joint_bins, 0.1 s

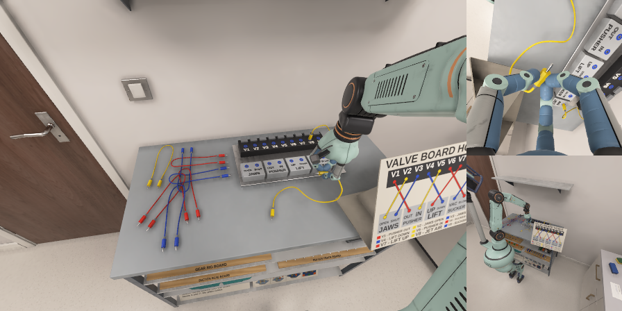R joints 15 4 114 3 51 -14, 391 -102 1057, 5 0 -100, 100 -6 5, 6, tips 0 -15 146, 5 8 143, -6 7 143. Torso joints 274. Base. Camera 52 202 1523, 67 -7 -74, -10 -99 0

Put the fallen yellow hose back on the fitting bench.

129 133 137 130 116 123 0 128 128 128 128 128 128 128 128 128 128 128 128 128
